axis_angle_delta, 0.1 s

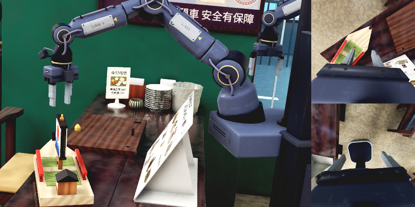R 368 -84 1059, 0 0 -100, 0 -100 0, 110. L 158 755 982, 0 0 -100, 57 -82 0, 51. Base. Camera -1473 885 1433, 93 -26 -26, -25 -97 8

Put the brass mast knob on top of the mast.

right position: 0.0 0.0 0.0; rotation: 0.82 -0.58 -0.03 0.1
left position: 4.3 -0.8 -1.3; rotation: -0.01 0.01 1.00 10.0
base: 0.0 0.0 0.0
